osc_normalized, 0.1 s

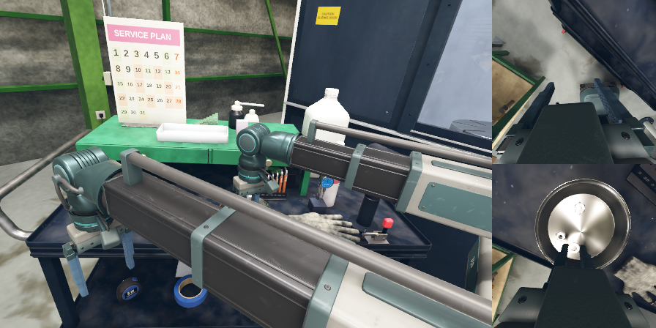R 609 -64 896, -1 0 -100, -34 -94 1, 23. L 692 269 895, 0 0 -100, 0 -100 0, 80. Camera 263 386 1346, 57 -70 -44, -75 -66 7

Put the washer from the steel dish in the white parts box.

[0.000, 0.000, 0.000, -0.001, 0.003, 0.000, 0.58, 0.000, 0.000, 0.000, 0.000, 0.000, 0.000, -1.00]
